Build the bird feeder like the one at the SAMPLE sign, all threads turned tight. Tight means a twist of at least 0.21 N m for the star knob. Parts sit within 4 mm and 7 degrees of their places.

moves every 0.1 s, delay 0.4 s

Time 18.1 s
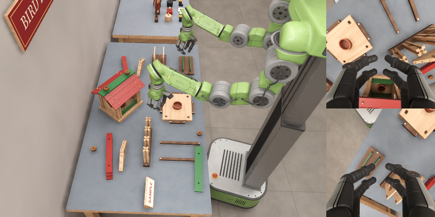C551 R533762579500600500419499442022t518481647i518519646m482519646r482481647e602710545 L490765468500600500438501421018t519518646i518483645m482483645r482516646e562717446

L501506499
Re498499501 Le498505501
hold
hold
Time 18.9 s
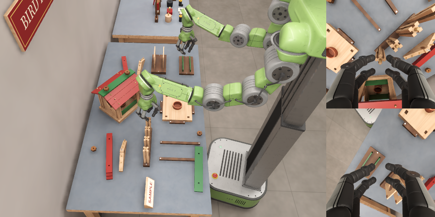C551 R533762579500600500419500442022t518481647i518519646m482519646r482481647e602710545 L480769457500600500427500431023t519520647i518480646m482480646r482520646e555718443

L501518501
L501517500
L501513499
L501508499
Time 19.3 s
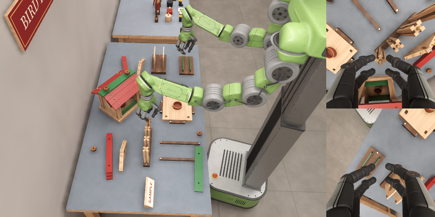C551 R533762579500600500419500442022t518481647i518519646m482519646r482481647e602710545 L480771457500600500427500431023t519520647i518480646m482480646r482520646e555719443

L501503500
hold
hold
hold
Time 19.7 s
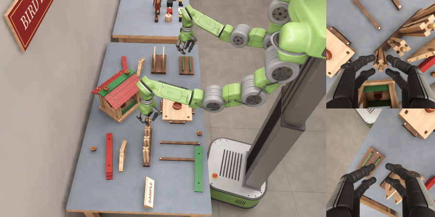C551 R533762579500600500419500442022t518481647i518519646m482519646r482481647e602710545 L480779457500600500427500431023t519520647i518480646m482480646r482520646e556721443

hold
Lt500497500i500502500m500501500r500498500
Lt500495500i500504500m500504500r500495500
Lt500495500i500504500
Lt500495500i500504500m500504500r500495500
Lt500495500i500504500m500504500r500495500
Lt500495500i500504500r500495500
